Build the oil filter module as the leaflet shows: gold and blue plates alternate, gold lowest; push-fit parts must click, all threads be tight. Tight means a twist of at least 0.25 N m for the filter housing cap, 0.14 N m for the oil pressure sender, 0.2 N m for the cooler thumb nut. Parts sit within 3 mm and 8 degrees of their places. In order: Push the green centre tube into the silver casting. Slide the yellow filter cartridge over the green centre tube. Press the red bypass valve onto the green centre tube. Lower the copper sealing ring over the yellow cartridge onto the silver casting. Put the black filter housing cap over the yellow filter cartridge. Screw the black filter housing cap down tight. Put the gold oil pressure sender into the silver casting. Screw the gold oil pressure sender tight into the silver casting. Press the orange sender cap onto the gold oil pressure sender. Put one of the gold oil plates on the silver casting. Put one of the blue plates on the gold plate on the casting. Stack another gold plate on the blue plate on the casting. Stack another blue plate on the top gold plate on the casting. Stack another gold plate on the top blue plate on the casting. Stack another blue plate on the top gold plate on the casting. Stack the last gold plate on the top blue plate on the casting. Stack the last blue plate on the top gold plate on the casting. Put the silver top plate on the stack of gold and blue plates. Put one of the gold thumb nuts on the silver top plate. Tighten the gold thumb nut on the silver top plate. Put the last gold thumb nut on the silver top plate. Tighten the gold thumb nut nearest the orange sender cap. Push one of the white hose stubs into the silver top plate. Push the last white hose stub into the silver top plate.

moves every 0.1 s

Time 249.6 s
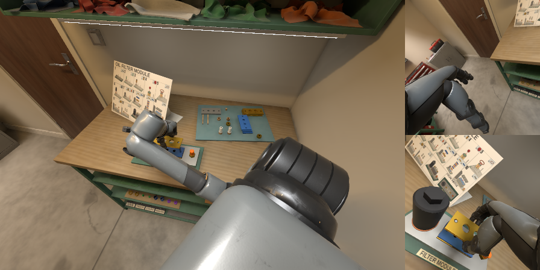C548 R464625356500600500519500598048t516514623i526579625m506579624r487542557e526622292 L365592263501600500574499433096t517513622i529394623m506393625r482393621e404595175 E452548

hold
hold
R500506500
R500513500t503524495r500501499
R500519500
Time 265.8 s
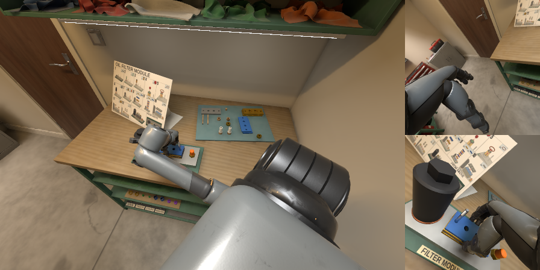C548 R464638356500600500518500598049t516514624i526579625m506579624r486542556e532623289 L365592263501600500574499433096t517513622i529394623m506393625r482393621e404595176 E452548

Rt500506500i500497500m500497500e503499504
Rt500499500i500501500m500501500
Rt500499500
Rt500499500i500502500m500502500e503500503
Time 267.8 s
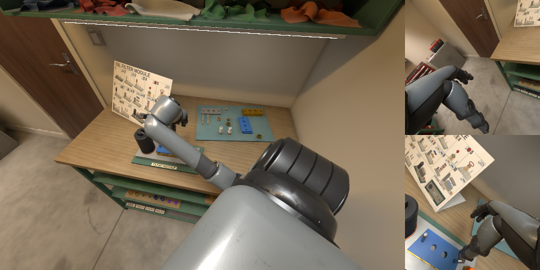C548 R477620370500600500515500599080t517498624i528594625m506595625r487540566e533620300 L365592263501600500574499433096t517513622i529394623m506393625r482393621e405595175 E452548

R538503539500498500500
R539506538
R539507537501498500500
R539507536
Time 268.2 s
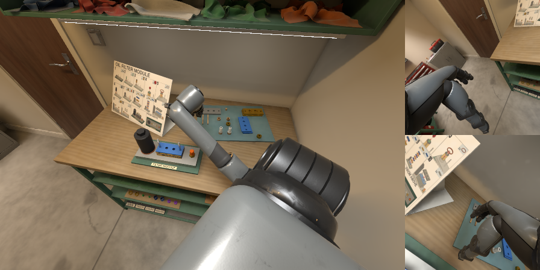C548 R494622386500600500512501599080t517498624i528594625m506595625r487540566e541619303 L365592263501600500574499433096t517513622i529394623m506393625r482393621e404595175 E452548

R541506535501499499500
R542507534501498499500e522493508
R542507533501498500500e522493507
R543507532e518492507
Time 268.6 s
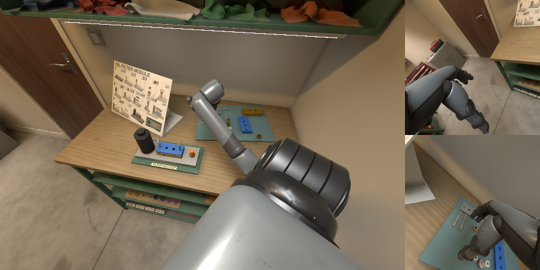C548 R512625401500600500509500600080t517498624i528594625m506595625r487540566e550616306 L365592263501600500574499433096t517513622i529394623m506393625r482393621e404595175 E452548

R544507531500499500500
R545507530501498500500
R546507528501498500500
R547507526501498500500
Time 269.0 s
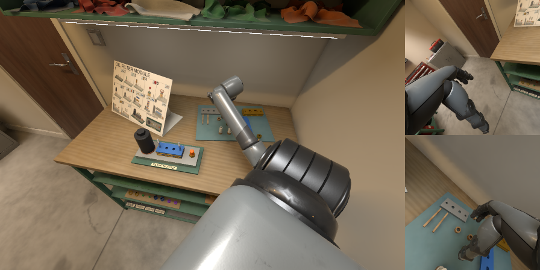C548 R532628413500600500507500600080t517498624i528594625m506595625r487540566e557612309 L365592263501600500574499433096t517513622i529394623m506393625r482393621e404595175 E452548

R547507525
R548507525500499500500
R548507524500498500500
R548507522501498500500
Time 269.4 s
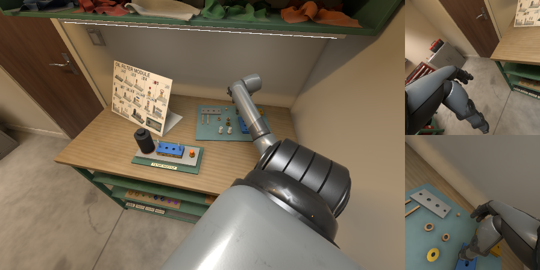C548 R552631424500600499504501600080t517498624i528594625m506595625r487540566e563607314 L365592263501600500574499433096t517513622i529394623m506393625r482393621e404595175 E452548

R549507521
R549508520501499500500
R545509519500498500500
R539511517500498499500
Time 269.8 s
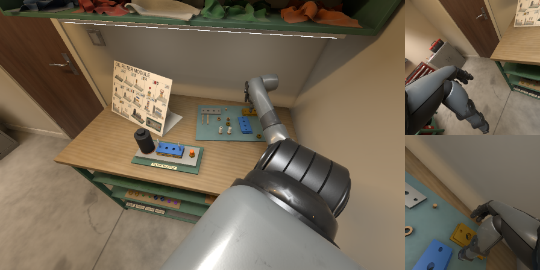C548 R571634432499600499502501600080t517498624i528594625m506595625r487540566e567600320 L365592263501600500574499433096t517513622i529394623m506393625r482393621e404595175 E452548

R528511512501499499500
R518511507
R509507503
R502503501
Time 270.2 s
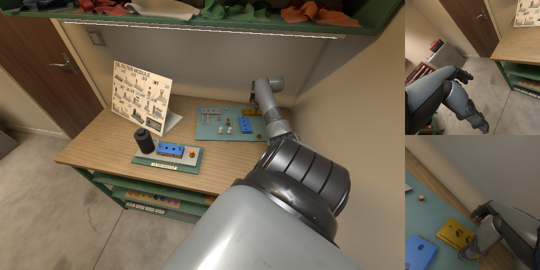C548 R580639435500600500501500600080t517498624i528594625m506595625r487540566e567596323 L365592263501600500574499433096t517513622i529394623m506393625r482393621e404595175 E452548

hold
hold
R500501499
hold
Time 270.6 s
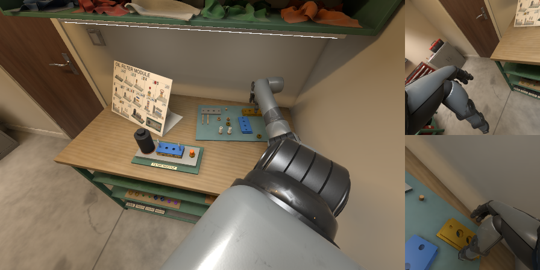C548 R580639435500600500501500600080t517498624i528594625m506595625r487540566e567596323 L365592263501600500574499433096t517513622i529394623m506393625r482393621e404595175 E452548

hold
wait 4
R500504499t500504500i500496500m500495500
R501509499
R502512499t500504500i500496500m500495500
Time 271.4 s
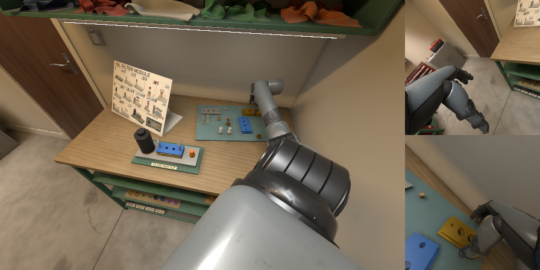C548 R580642435500600500501500600073t517502624i528591625m506591625r487540566e567597323 L365592263501600500574499433096t517513622i529394623m506393625r482393621e404595175 E452548

R501513499t500504500i500496500m500495500
R500514499i500496500m500495500
R500513500t500504500i500496500m500495500
R500510500t500504500i500496500m500495500
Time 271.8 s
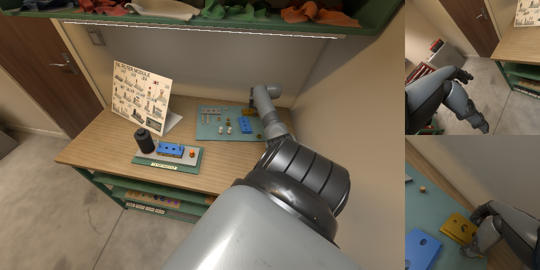C548 R580647435500600500501500600063t517506624i527586625m506585625r487540566e566598323 L365592263501600500574499433096t517513622i529394623m506393625r482393621e404595175 E452548

R500506500i500496500m500495500
R500503500t500504500i500495500m500495500
Ri500495500m500495500
Rt499499500i500495500m500500499
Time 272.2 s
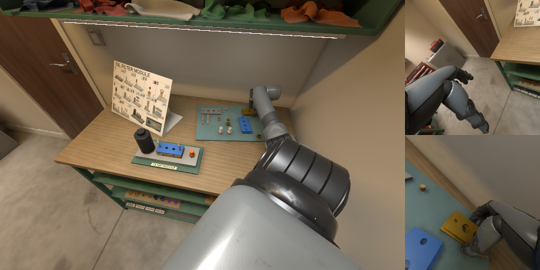C548 R580648435500600500501500600055t517509624i527580625m506579625r487540566e566598323 L365592263501600500574499433096t517513622i529394623m506393625r482393621e404595175 E452548

Ri500495500m500502500
Rt500499500i500495500m500502500
Ri500495500
Ri500499500
Rt500509499i500496499m500496499r500500499
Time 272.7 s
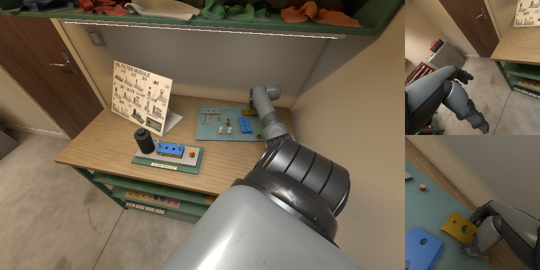C548 R580648435500600500501500600055t517507624i526576625m506581625r487540566e566598323 L365592263501600500574499433096t517513622i529394623m506393625r482393621e404595175 E452548

Rt501519498i499492498m500491498r500500497
Rt501525497i499488498m500489498
Rt502522498i499487498r500500497
Rt502525496i499484497m500489498r500500497
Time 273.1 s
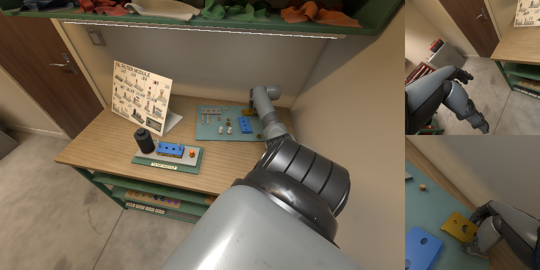C548 R580648435500600500501500600049t516511624i526576625m506577624r487540563e566598323 L365592263501600500574499433096t517513622i529394623m506393625r482393621e404595175 E452548

R500499500r500500497
R499494500t503525496m500490498r500500497
R497487498r500500497
R487482490
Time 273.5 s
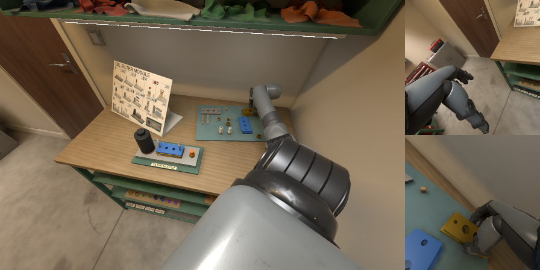C548 R579646434500600500501500600048t516511624i526575625m506576624r487540559e566598322 L365592263501600500574499433096t517513622i529394623m506393625r482393621e404595175 E452548

R475480481500501500500
R465481475500502500500r500501499
R458483471
R454487469499502500500
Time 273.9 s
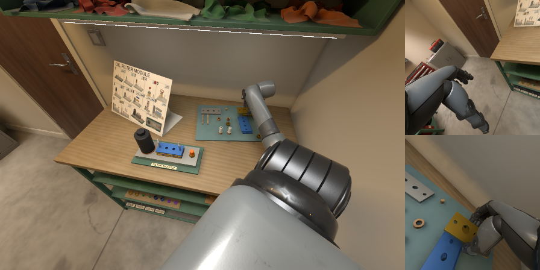C548 R565638425500600501503499600048t516511624i526575625m506576624r487541558e567606312 L365592263501600500574499433096t517513622i529394623m506393625r482393621e404595175 E452548

R454489469499502500500r500501499
R454489469499502501500
R455489469499502501500
R454490469499502500500e491511486
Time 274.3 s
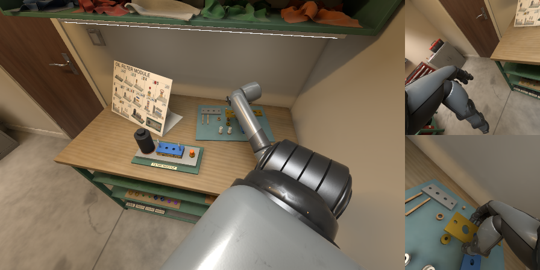C548 R546633412500600501506499600048t516511624i526575625m506576624r487542557e563613303 L365592263501600500574499433096t517513622i529394623m506393625r482393621e404595175 E452548

R453490469
R454490469499502500500
R454489469
R453489469500502500500
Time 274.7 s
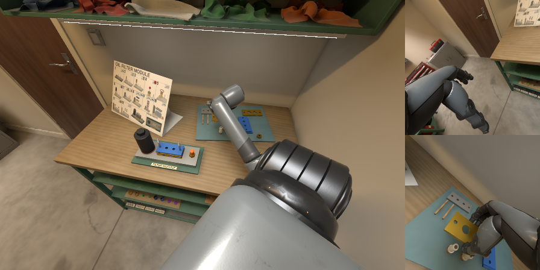C548 R526629398500600500509500600048t516511624i526575625m506576624r487542557e557617298 L365592263501600500574499433096t517513622i529394623m506393625r482393621e404595175 E452548

R454489470
R454489469499502501500
R454490469
R453489470499501500500e480503501
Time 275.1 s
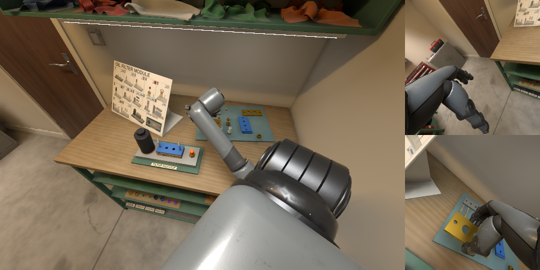C548 R506625385500600501512499599048t516511624i526575625m506576624r487542557e549620296 L365592263501600500574499433096t517513622i529394623m506393625r482393621e404595175 E452548

R454489470499502500500e479502503
R454489469499502500500
R454490469500502500500
R454490469
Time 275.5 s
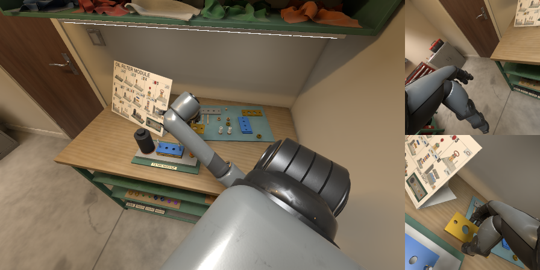C548 R486620372500600501515499599048t516511624i526575625m506576624r487542557e539621297 L365592263501600500574499433096t517513622i529394623m506393625r482393621e404595175 E452548

R455491470499501500500t504525496m500490497r500501500
R459493472499502500500
R464498476
R474503483e486499499
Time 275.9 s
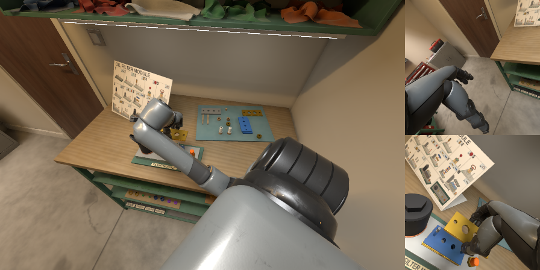C548 R469618360500600501517499599048t517511624i526575625m506576624r486543557e527621296 L365592263501600500574499433096t517513622i529394623m506393625r482393621e405595175 E452548

R485508490e495500498
R494507495e499501498
hold
R500500500
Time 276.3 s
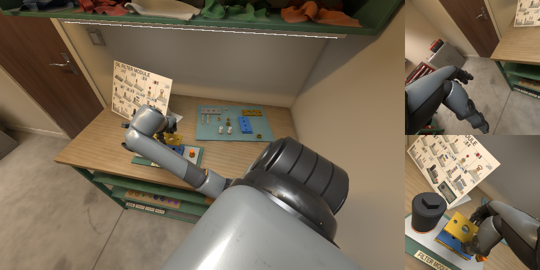C548 R464620357500600500517500599048t518511624i526575625m506576624r486543557e525621296 L365592263501600500574499433096t517513622i529394623m506393625r482393621e404595175 E452548

R500500500500501500500
R500500500
hold
hold
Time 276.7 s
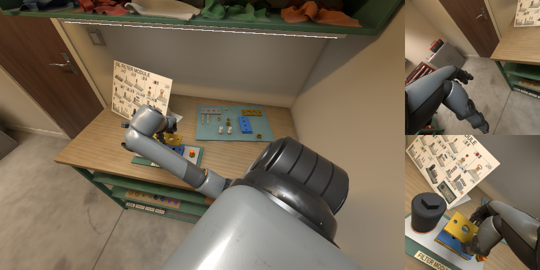C548 R464620357500600500518500598048t518511624i526575625m506576624r486543557e525621296 L365592263501600500574499433096t517513622i529394623m506393625r482393621e404595175 E452548

R501504500
R501508500
R501507500
R501504500
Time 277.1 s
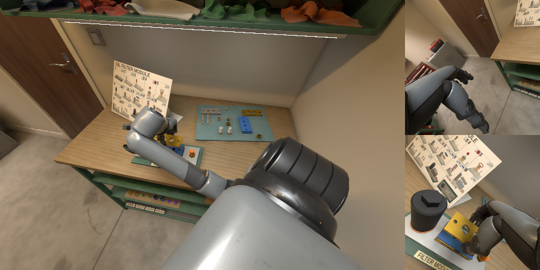C548 R465623357500600500518500598048t518511624i526575625m506576624r486543557e526621295 L365592263501600500574499433096t517513622i529394623m506393625r482393621e404595175 E452548

R501502501t501525496
hold
R501501500
R501501499
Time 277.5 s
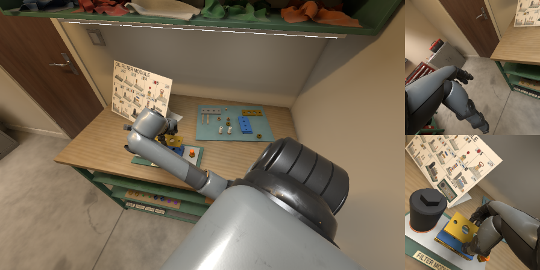C548 R465623357500600500518500598048t516511624i526575625m506576624r486543557e527622294 L365592263501600500574499433096t517513622i529394623m506393625r482393621e404595175 E452548

R500500498
R499501498
R499501500
R499500501
